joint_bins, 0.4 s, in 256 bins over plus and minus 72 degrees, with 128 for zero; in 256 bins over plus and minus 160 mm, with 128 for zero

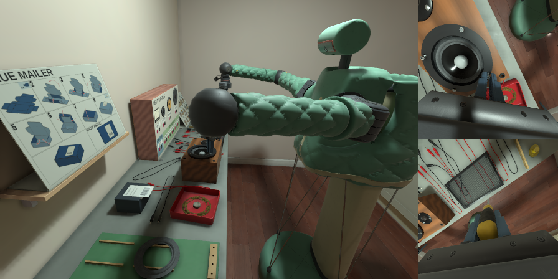R joints 120 84 -109 119 -82 98 -126, 589 -532 1138, 0 1 -100, -33 -94 -1, 29. L joints 101 33 -108 120 -89 75 -46, 620 22 978, 0 0 -100, -74 67 0, 8. Torso joints 691. Base. Camera 495 952 1443, 13 -91 -40, -99 -14 1

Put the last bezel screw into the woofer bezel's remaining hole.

128 128 128 128 128 128 128 44 127 128 128 128 127 128 128 1 128 128 128 128
